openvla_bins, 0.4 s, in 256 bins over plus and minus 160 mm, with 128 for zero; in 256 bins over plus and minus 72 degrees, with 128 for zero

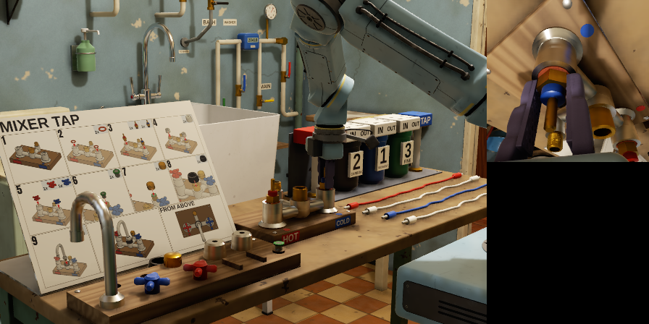R 178 42 1431, 0 98 20, 31 19 -93, 23. Base. Camera 399, 0 -98 -20

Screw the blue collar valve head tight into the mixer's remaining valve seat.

121 128 128 129 201 143 50 128 128 128
